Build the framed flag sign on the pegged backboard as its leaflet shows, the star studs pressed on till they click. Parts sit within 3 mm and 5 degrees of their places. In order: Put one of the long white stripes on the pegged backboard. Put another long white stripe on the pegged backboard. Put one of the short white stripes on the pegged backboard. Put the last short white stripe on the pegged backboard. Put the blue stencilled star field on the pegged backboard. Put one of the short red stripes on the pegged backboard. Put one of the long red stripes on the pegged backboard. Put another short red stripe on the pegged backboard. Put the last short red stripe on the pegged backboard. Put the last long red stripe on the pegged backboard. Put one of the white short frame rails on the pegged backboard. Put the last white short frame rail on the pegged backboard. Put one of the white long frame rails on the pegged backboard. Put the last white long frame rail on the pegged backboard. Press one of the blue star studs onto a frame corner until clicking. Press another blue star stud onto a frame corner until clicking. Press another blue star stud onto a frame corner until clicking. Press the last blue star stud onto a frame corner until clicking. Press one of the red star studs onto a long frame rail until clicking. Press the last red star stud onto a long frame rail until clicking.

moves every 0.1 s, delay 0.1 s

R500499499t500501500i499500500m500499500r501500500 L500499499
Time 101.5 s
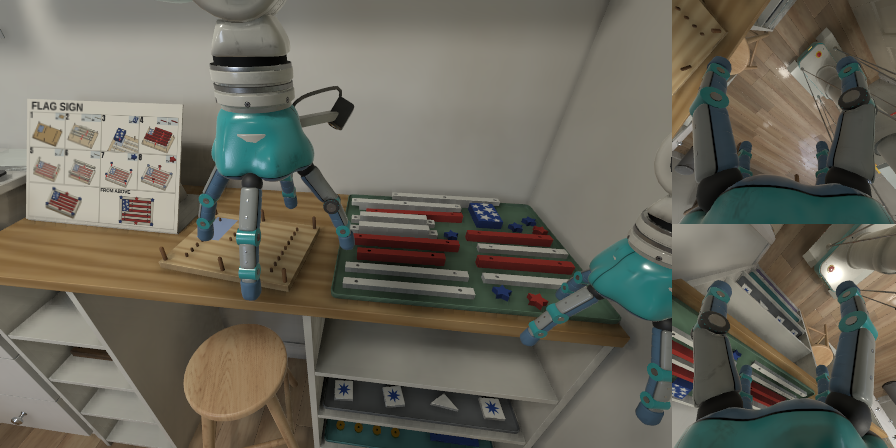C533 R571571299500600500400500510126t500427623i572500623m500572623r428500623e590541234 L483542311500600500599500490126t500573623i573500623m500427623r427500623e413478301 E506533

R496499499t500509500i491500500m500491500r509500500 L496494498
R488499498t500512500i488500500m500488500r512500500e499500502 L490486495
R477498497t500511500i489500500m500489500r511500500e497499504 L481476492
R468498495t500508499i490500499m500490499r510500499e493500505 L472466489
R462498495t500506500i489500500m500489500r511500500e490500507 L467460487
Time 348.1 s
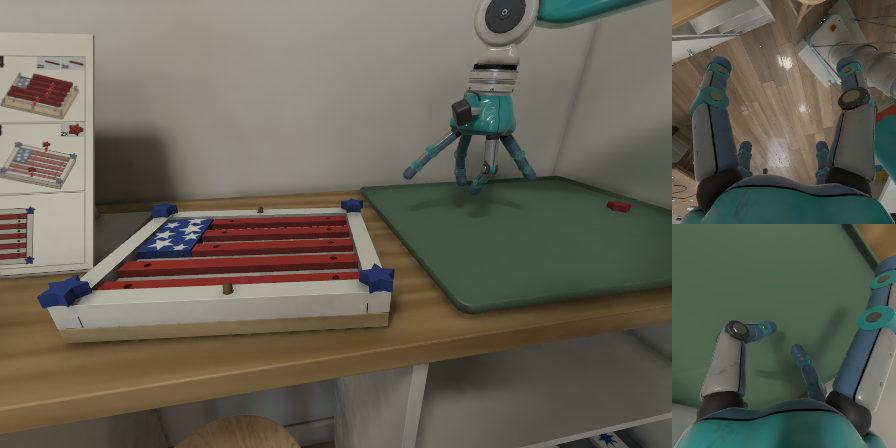C524 R557532361498600501504499600027t500479623i596500608m500520623r404500609e613458315 L410498237500600500579500561126t500573623i573500623m500427623r427500623e370466182 E462524

R555501508499525500500
R555501508499524499500
R555501509499523499500
R555501509499522499500
R554501508500520499500
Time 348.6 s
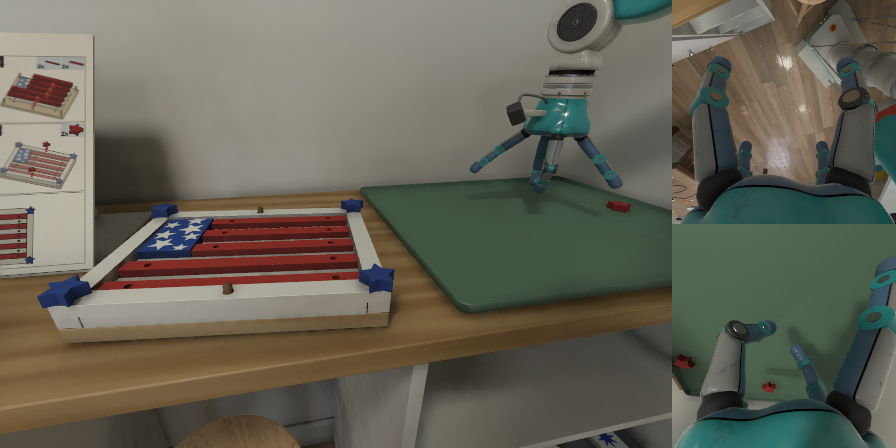C524 R584534365499600500544501590027t500479623i596500608m500520623r404500609e617449308 L410498237500600500579500561126t500573623i573500623m500427623r427500623e370466182 E462524

R554501508500518500500
R554501508500517500500
R553501508500516499500
R547501507500513499500
R537501505500509499500
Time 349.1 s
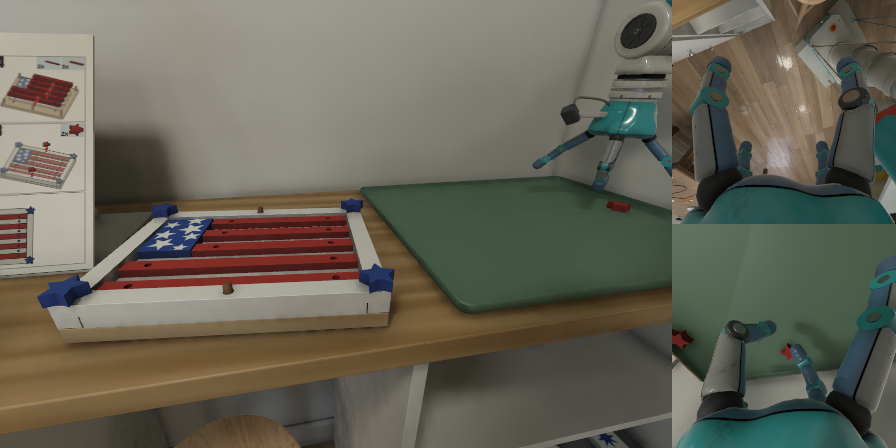C524 R613535370499600499572501569027t500479623i596500608m500520623r404500609e618448306 L410498237500600500579500561126t500573623i573500623m500427623r427500623e370466182 E462524

R525500503500506499500
R515500502500503500500
R507500501
hold
hold
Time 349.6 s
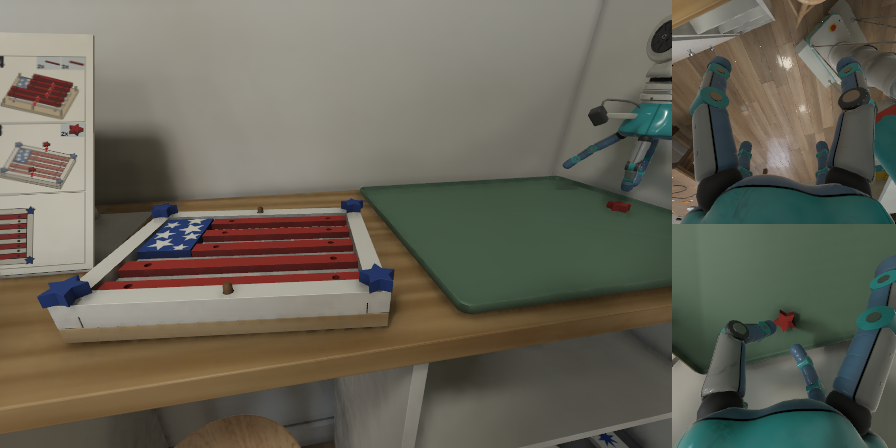C524 R626536372500600499579501561027t500479623i596500608m500520623r404500609e618450307 L410498237500600500579500561126t500573623i573500623m500427623r427500623e370466182 E462524

R501503498500501500500
R501508498
R500514498501501499500
R500516499
R500515499
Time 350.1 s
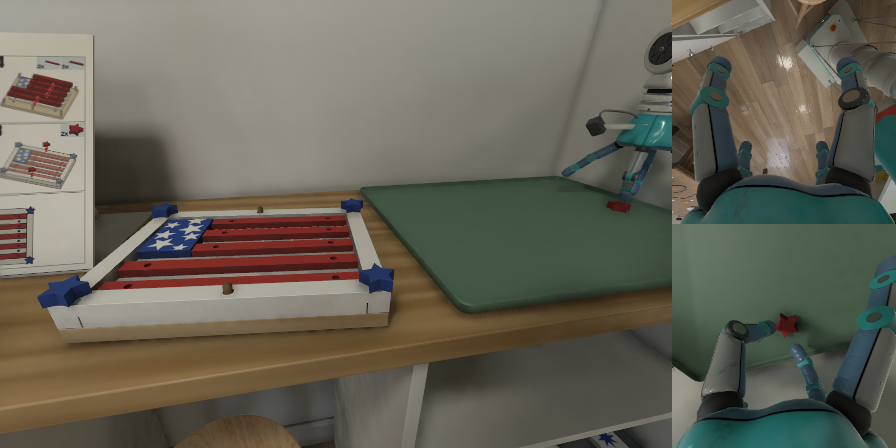C524 R626540371501600500580500560027t500479623i596500608m500520623r404500609e618452308 L410498237500600500579500561126t500573623i573500623m500427623r427500623e370466182 E462524

R501512500
R501508500
R500504500
R500501499
hold
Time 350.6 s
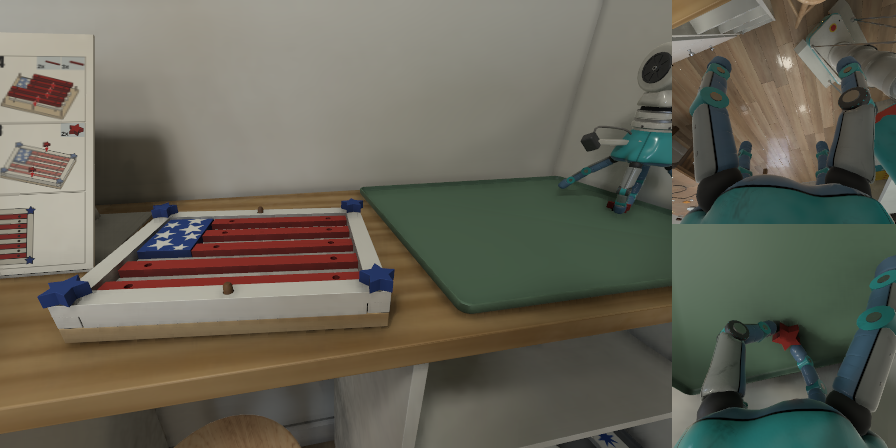C524 R626546371501600500580500560027t500480623i596500608m500520623r404500609e618455309 L410498237500600500579500561126t500573623i573500623m500427623r427500623e370466182 E462524

hold
R501498500
R501496500t500499501
R501496500501500501500
hold
R500498499
hold
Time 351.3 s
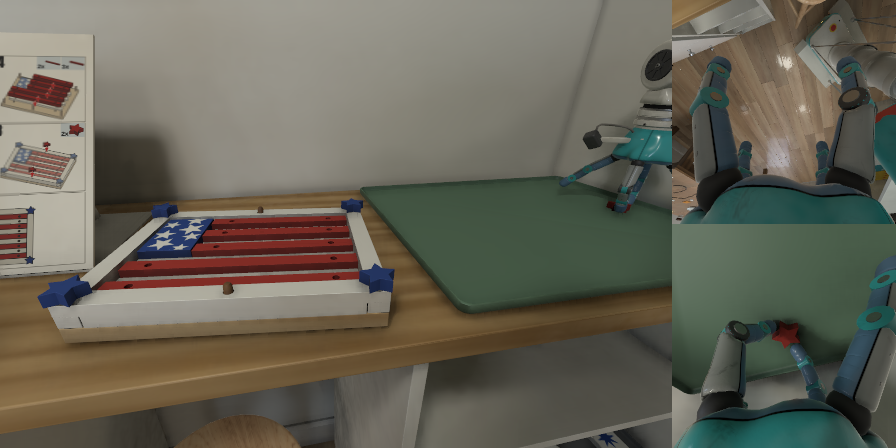C524 R626545371500600501580500560028t500479624i596500608m500520623r404500609e618454309 L410498237500600500579500561126t500573623i573500623m500427623r427500623e370466182 E462524

Rt500506499m500496500
hold
Rt500506499m500496500
Rt500504500m500495500
hold
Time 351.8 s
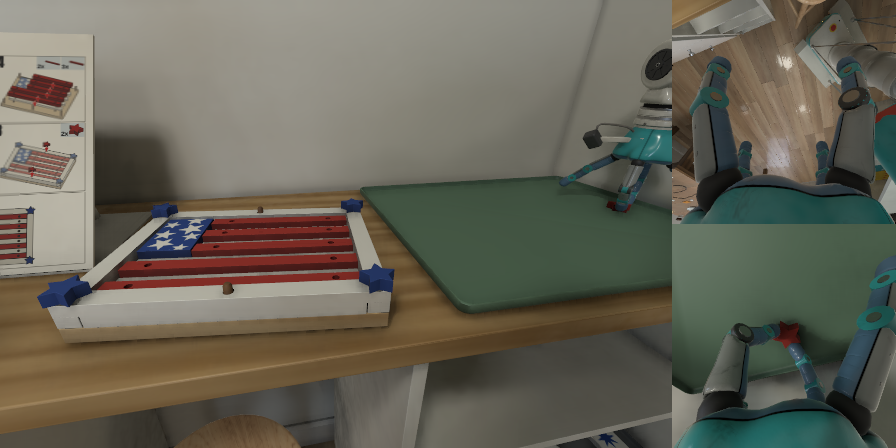C524 R626545371500600500580500560018t500485623i596500608m500517623r404500609e618454309 L410498237500600500579500561126t500573623i573500623m500427623r427500623e370466182 E462524

Rt500507497i499500501m500488495r501500501
Rt500517489i497500503m500475483r504500504
Rt500522485i495500504m500470477r505500504
Rt500518488i495500504m500474482r505500504
Rt500518488i495500504m500475483r507500505
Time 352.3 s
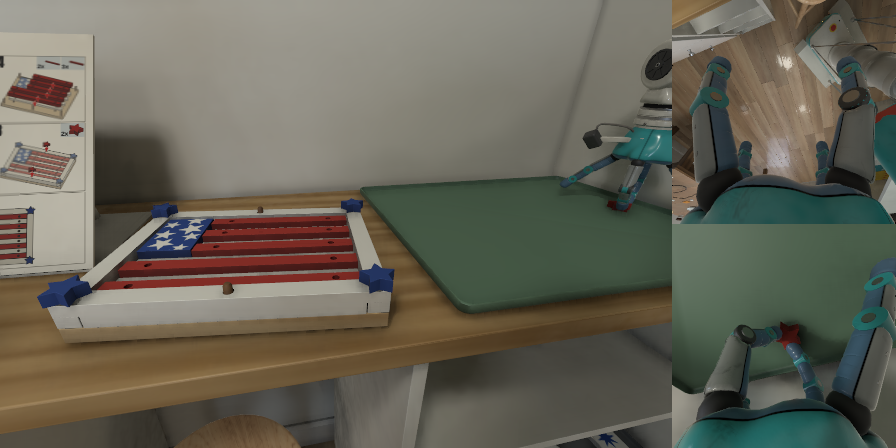C524 R626545371500600500580500560011t500488622i593500611m500513622r408500612e618454309 L410498237500600500579500561126t500573623i573500623m500427623r427500623e370466182 E462524

Ri495500504r504500503
Ri494500504r502500502
hold
R499495500500499500500i494500504
R497488499i494500503m500474483
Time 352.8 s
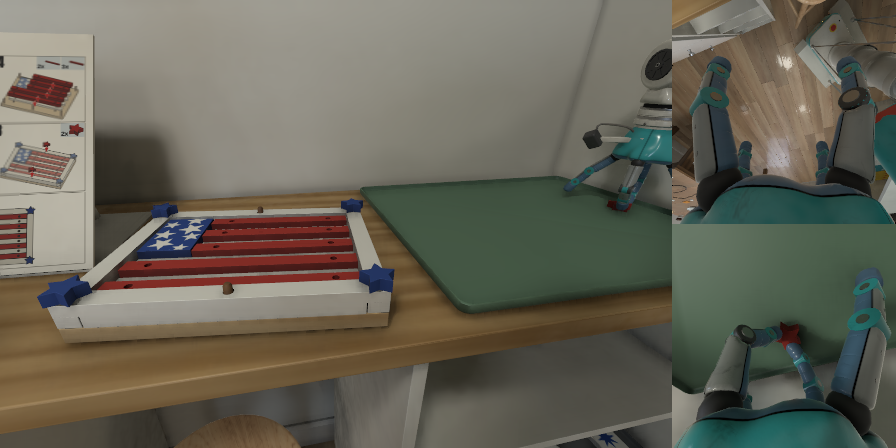C524 R626544371500600500580500560012t500488622i585500617m500513622r415500617e618454309 L410498237500600500579500561126t500573623i573500623m500427623r427500623e370466182 E462524

R488484500500497500500t500519488i494500503r501500501
R472484501500493500500i494500503r502500501
R459488503500490500500t500518489i495500503r501500501
R452492506500487500500
R449495507499485500500t500517489m500475483
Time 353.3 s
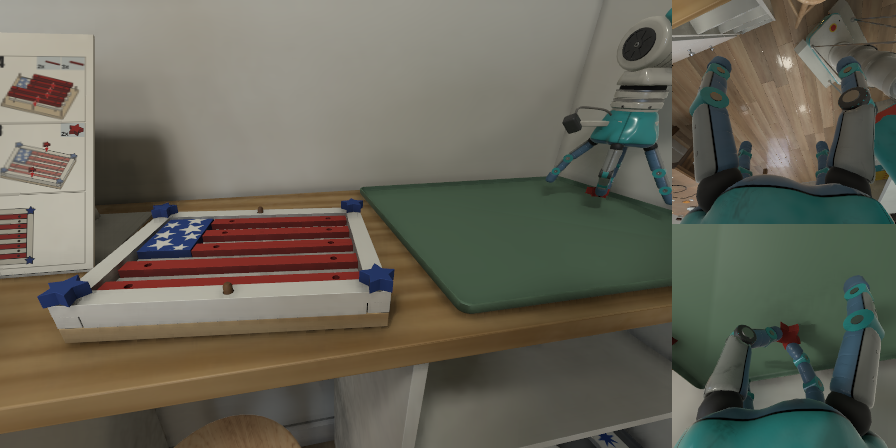C524 R612538372500600500572500570012t500488622i578500621m500513622r418500619e618450308 L410498237500600500579500561126t500573623i573500623m500427623r427500623e370466182 E462524

R448497507499484500500m500475484
R447497508500483500500t500517490i499500500m500476484
R447496507500481500500
R447497505500480500500
R447497504500479500500e484516519
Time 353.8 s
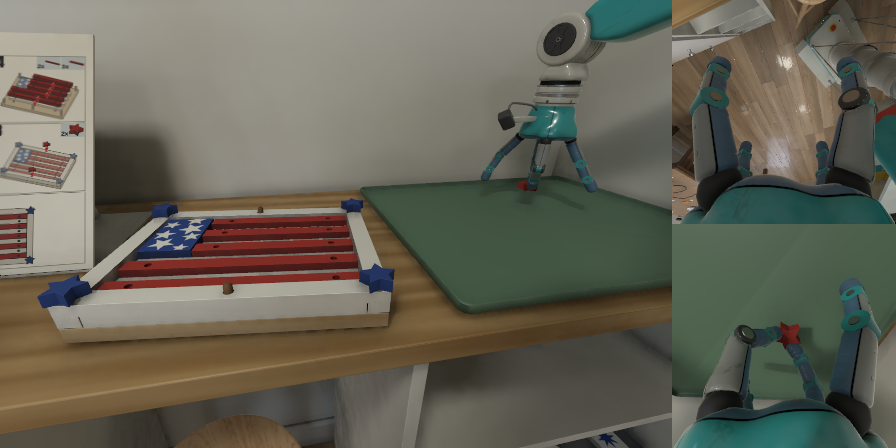C524 R583536377500600500545500589012t500488622i575500622m500513622r417500619e615458314 L410498237500600500579500561126t500573623i573500623m500427623r427500623e370466182 E462524

R447497503500479500500
R447496501500478500500t500516490m500477485
R447497498500477500500m500477486
R448497495500477500500m500478486
R448497492500477500500
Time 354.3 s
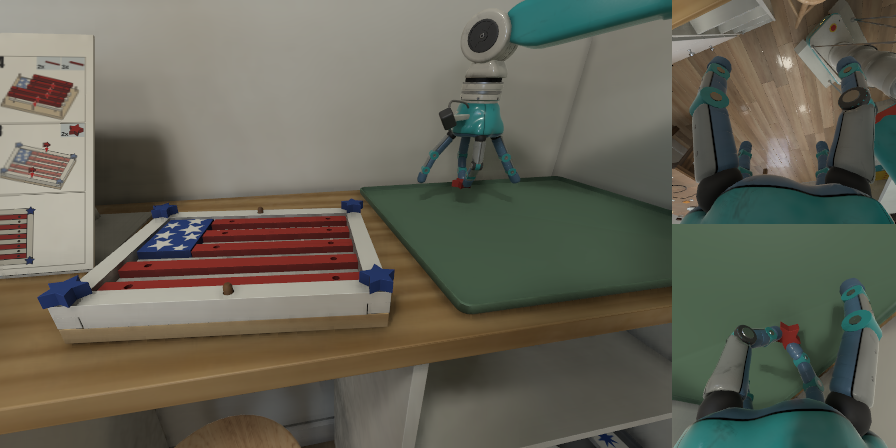C524 R554535377501600500504500600012t500488622i575500622m500513622r417500619e604468325 L410498237500600500579500561126t500573623i573500623m500427623r427500623e370466182 E462524

R448496490500477500500
R449496487499478500500
R450497485499478500500
R450497482500478500500
R451497480500478501500
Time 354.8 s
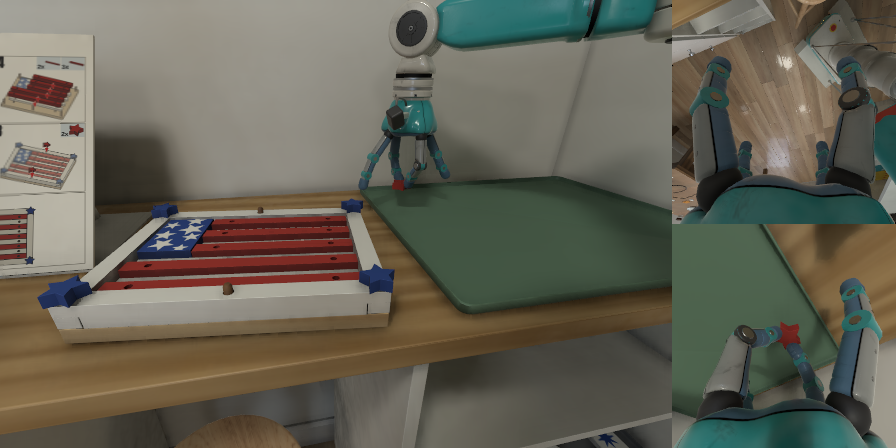C524 R526534371501600499462501592012t500488622i575500622m500513622r417500619e589475333 L410498237500600500579500561126t500573623i573500623m500427623r427500623e370466182 E462524

R452497478500479501500
R452497477500480500500e466503508
R452496476500482500500
R453496475499483500500
R454497475499484500500
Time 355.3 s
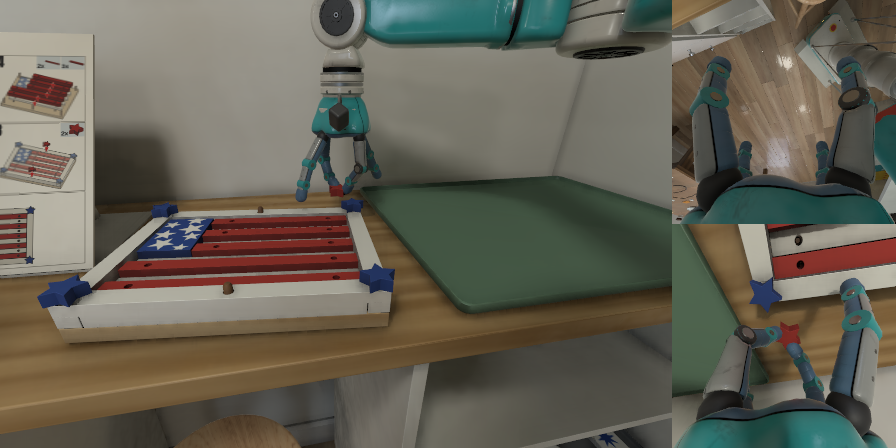C524 R497533358501600499428501570012t500488622i575500622m500513622r417500619e566479339 L410498237500600500579500561126t500573623i573500623m500427623r427500623e370466182 E462524

R454496476500485500500
R458496480500488501500
R465497484500491501500
R475498489500494500500
R485499493500497500500
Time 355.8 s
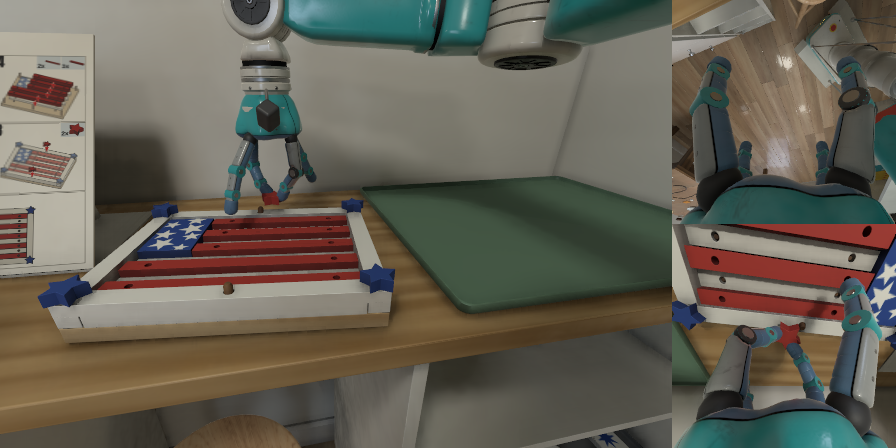C524 R477532349501600499416501554012t500488622i575500622m500513622r417500619e550481339 L410498237500600500579500561126t500573623i573500623m500427623r427500623e370466182 E462524

R493500496
hold
hold
hold
R500499500500499500500
